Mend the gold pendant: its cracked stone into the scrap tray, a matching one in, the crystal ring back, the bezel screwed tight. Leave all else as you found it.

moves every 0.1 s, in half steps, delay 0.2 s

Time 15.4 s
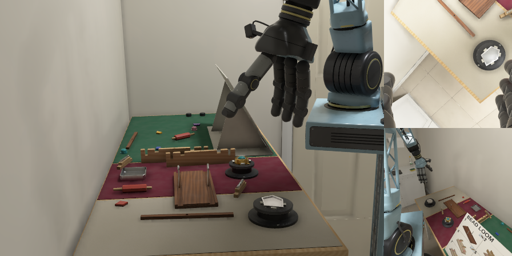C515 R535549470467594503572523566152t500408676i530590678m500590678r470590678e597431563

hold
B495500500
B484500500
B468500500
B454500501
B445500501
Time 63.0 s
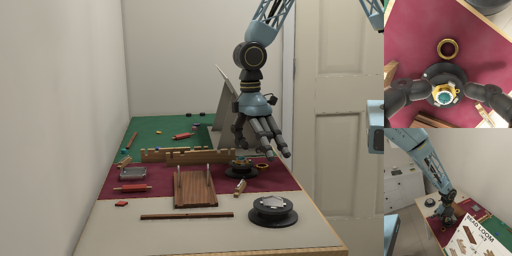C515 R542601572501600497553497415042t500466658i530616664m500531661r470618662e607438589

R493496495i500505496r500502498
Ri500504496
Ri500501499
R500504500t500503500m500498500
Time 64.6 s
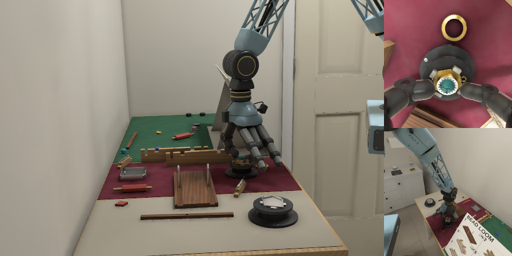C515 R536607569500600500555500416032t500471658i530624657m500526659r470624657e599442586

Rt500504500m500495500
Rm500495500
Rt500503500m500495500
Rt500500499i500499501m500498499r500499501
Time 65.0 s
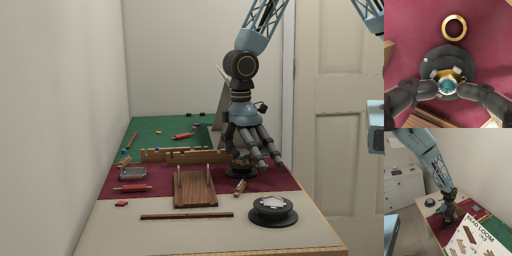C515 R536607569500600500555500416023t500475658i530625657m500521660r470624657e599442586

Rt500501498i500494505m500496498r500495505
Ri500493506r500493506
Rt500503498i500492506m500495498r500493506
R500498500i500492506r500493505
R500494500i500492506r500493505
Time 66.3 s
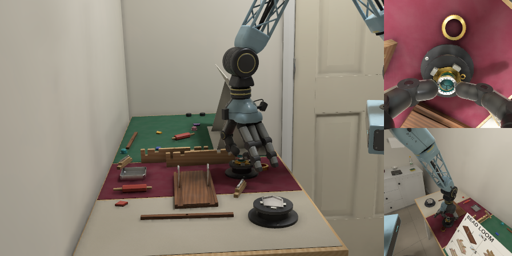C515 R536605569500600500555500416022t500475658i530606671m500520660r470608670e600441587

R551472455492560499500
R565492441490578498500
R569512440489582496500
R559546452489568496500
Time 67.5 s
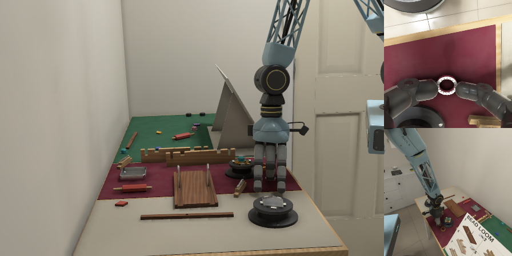C515 R555617552498599489480489403022t500475658i530606671m500520660r470607670e599442577

R500500500
Rt500502499m500496498
Rt500501500m500499500
Rt500499500m500501500
hold
R500498500t500498500m500502500
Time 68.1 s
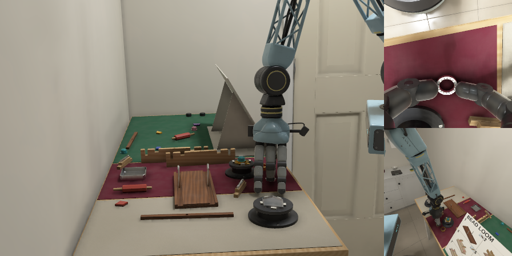C515 R555617552498599489480489403022t500475658i530606671m500520660r470607670e599442577

R500482500t500497500i500506496m500505500r500506496
R500464500t500496500i500512492m500506500r500511492
R498442504501498502500t500498500i500514490r500513490
R489430512502496506500i500511491r500511492
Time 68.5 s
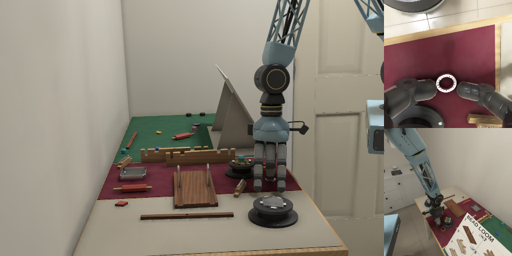C515 R555615552498599489480489403028t500473658i530609669m500523660r470610668e600441577

R467436532505486514500i500507494r500507494
R445454550510476523500i500505496
R433470561512472529500r500502498
R435478556514472528500
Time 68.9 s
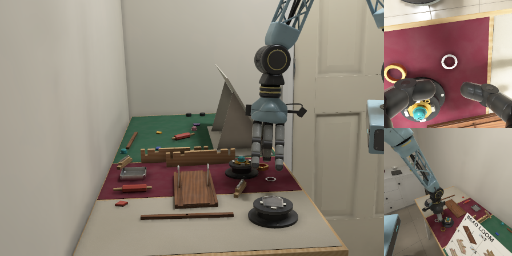C515 R550602556491599491488490401033t500471658i530621661m500527660r470623659e613435579

R450484546513478524500r500501499
R462490533510484518500
R482494516
hold
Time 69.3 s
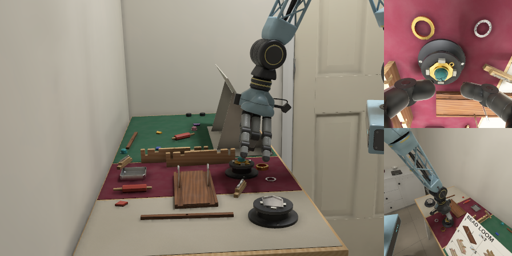C515 R538598567475597496507498400033t500471658i530624657m500527660r470624657e616433580

R498500501
hold
R500502500t500502500m500498500
R501520502t500501500i500499501m500497499r500500501
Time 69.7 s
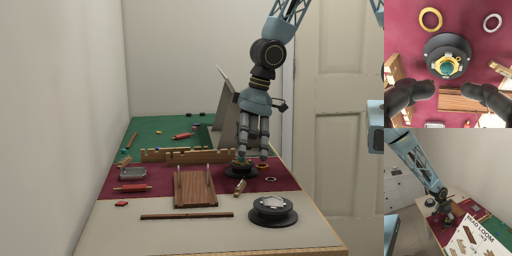C515 R537597568473596497509500400033t500471658i530625657m500527660r470624657e617433580

R503538503501500502500t500502499i500495504m500496498r500495504
R500544503t500499500i500500499m500499500r500501500
R500532500t500502499i500499501m500497499r500498502
R501518502t500500501i500503497m500501501r500503498
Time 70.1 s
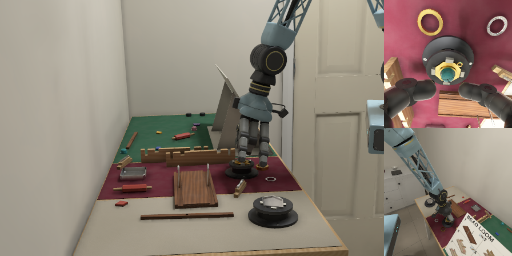C515 R537602569472596498509500400028t500472657i530622660m500524659r470622659e613435579

Rt500501501
Ri500501499
Rt500501500
Rt500502500m500498500
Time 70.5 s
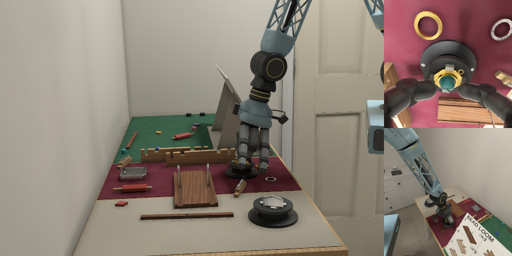C515 R537606569472596498509500400028t500473658i530624657m500524660r470625657e609437577

Rt500505500m500495500
Rt500505500
Rt500504500m500495500
Rt500503500m500495500
Rt500503500m500495500
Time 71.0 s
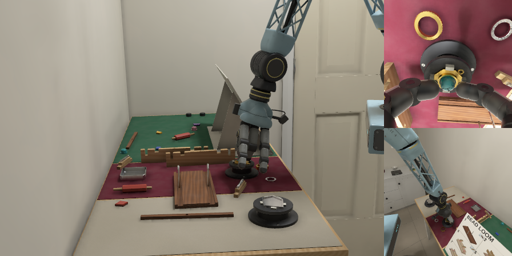C515 R537606569472596498509500400020t500477658i530625657m500520660r470625657e609436577

Rt500504500m500495500
Rt500504499m500495500
Rt500504499m500499500
Rt500501498i500499501m500497498r500499501
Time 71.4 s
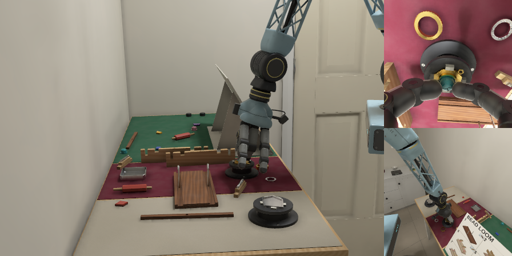C515 R537606569472596498509500400012t500480659i530625657m500516660r470625657e609436577

R500498500t500501498i500493506m500496497r500495504
R500490500m500495497r500493506
R500476500t500502499i500492506m500495498r500493506
R500454500i500492506r500492506
R499436498t500502500i500492506e560474511
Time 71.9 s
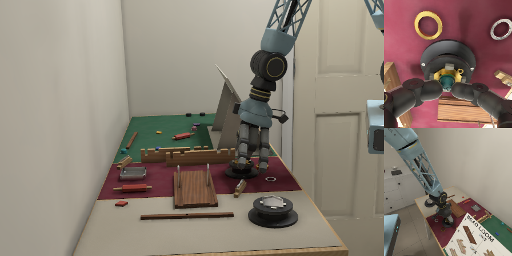C515 R537605569472596498509500400009t500481657i530620661m500513659r470621661e610436577

R487422501500496503500t500501501i500509492m500501502r500508493e567474510
R467418499502490506500t500504501m500498502
R435434501505480512500t500505501i500511491m500497502
R409460502509472516500t500505500m500496500
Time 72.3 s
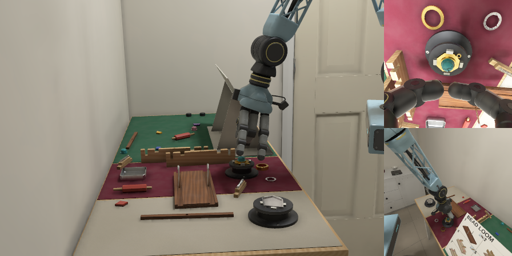C515 R536593569471596498510501400005t500482657i530614666m500511658r470615665e621431579

R423486503507478515500t500505500m500497500
R465496499504490507500t500505500
Rt500501499i500499501m500498499r500499500
Rt500501498i500495505m500495498r500495504
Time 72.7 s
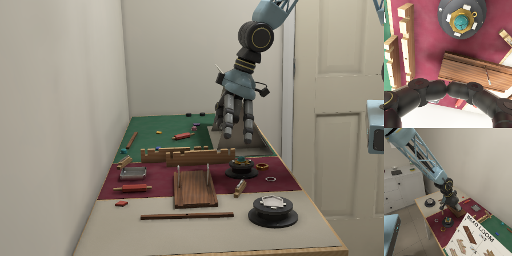C515 R521583569463593497525507403000t500487658i530625657m500508660r470624657e621431581

Rt500501498i500493506r500493506
Ri500493505m500496498r500495504
R507504499500502497500t500498499i500498502m500502499r500499501
R513512499499502496500t500489500i500504496m500512500r500504497
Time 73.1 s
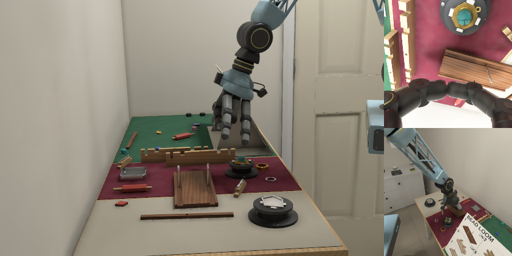C515 R520583569462593497525507404000t500488658i530621660m500507660r470620660e621431581

R521518500498504494500t500485502i500507495m500518500r500507495
R525522502498506491500t500486500i500504496m500517500
R531528499498506489500t500491500
R536534498497508487500i500505496m500505500r500501499
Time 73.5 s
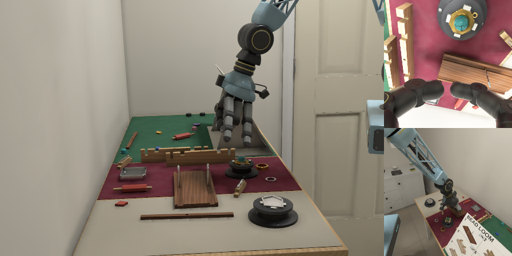C515 R523585569465594497524506403013t500480658i530620661m500516660r470623659e620432581

R537534500497508487500r500502498
R537530500498508489500
R531526499499506490500i500501499
R526524499498506491500
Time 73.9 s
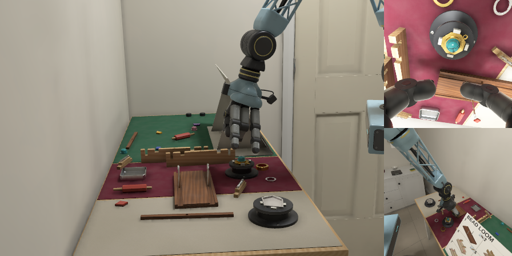C515 R531592569473596497518502402033t500471658i530624657m500527660r470623659e617433581

R520518499499504493500r500503497
R516512500500504494500
R509506498500502497500
hold
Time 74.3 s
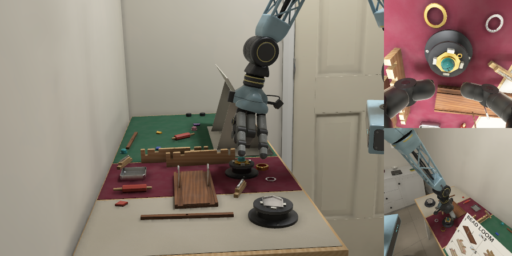C515 R535596569478598497515500401033t500471658i530625657m500527660r470623659e615434581

hold
hold
R500520503t500502500m500499500r500502498
R500540503499500498500i500499501
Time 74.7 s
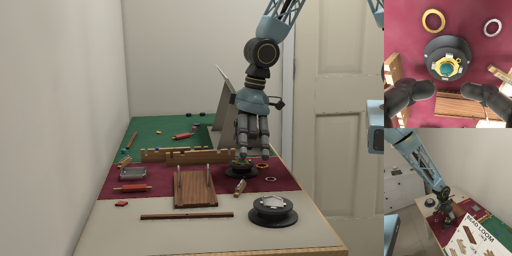C515 R536597568479598497514500401033t500471658i530625657m500527660r470622659e615434581

R500546503t500503499i500495504m500496499r500499501
R498534501t500499500i500499500m500500501r500503497
R501518502t500501499i500499501m500497499r500502498
Rt500500501i500503497m500500501r500504497
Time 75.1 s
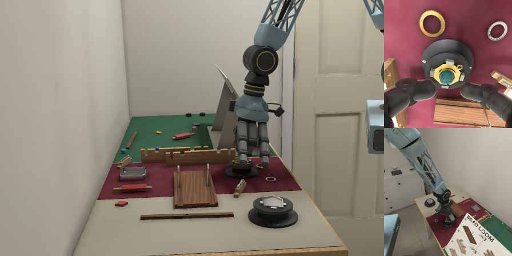C515 R536604569480598497514500401030t500472658i530624658m500526660r470621660e609437581

R500500500t500501500i500501499m500498499r500503497
Ri500501499m500500501r500503497
Rt500502500m500499500r500502498
Rt500505500m500496500
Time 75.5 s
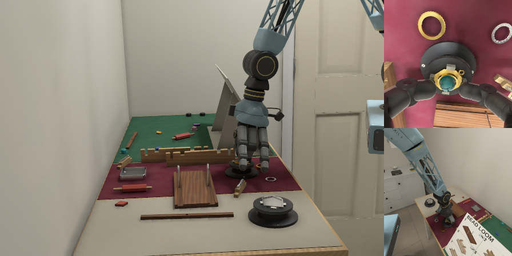C515 R536606569480598497514500401028t500473658i530623658m500524660r470623659e606438581

R500500500500498500500m500495500
Rt500504500m500495500
R500500500500500500500t500503500m500495500
Rt500503500m500495500
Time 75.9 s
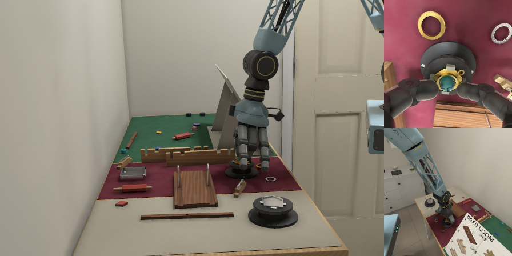C515 R536606569480598497515500401022t500476658i530624657m500521660r470624657e606438581

Rt500503500m500495500
Rt500504500m500495500
Rt500500499m500499499
Rt500501498i500497503m500496497r500497503
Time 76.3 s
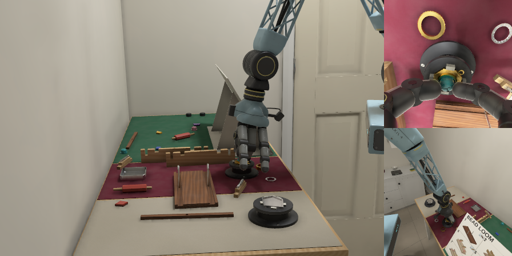C515 R536606569480598497515500401013t500479658i530624657m500516660r470625657e606438581

Ri500493506r500493506
R500496500t500503499i500493506m500495498
R501492502t500503499i500492506r500492506
R501488502i500492506r500492506
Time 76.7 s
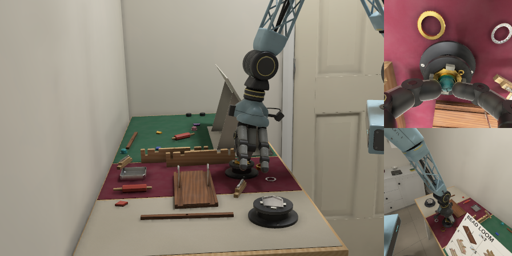C515 R536606569480598497515500401013t500479658i530622659m500515660r470622659e606438581

R500488500i500492506r500492506
R500492500i500492505r500493505
hold
hold
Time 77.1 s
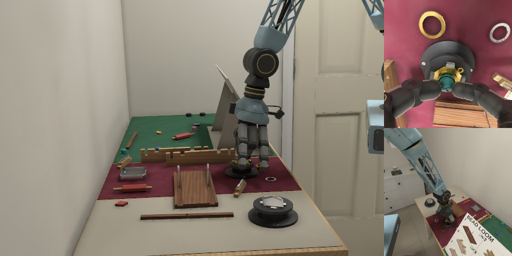C515 R536604569480598497515500401013t500479658i530612667m500515660r470612667e608437581

Ri500498501
R500498500
R500488500
R500474500
R500456500
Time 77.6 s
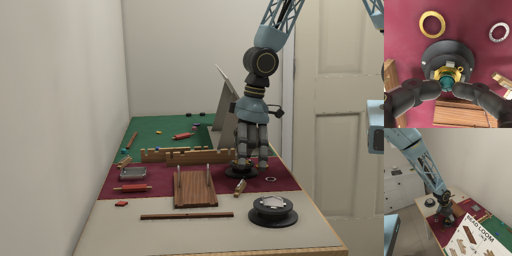C515 R536604569480598497515500401013t500479658i530606670m500515660r470608670e609437581

R497440500
R483428502501494504500
R462424502502488509500
R432442501504480517500
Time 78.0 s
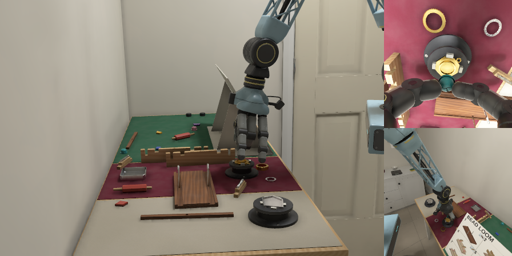C515 R536595569480598497514500401013t500479658i530606671m500515660r470608670e616433582

R408466501507474523500
R392486501510470523500
R388496502511470522500
R387500501513470515500e433528502
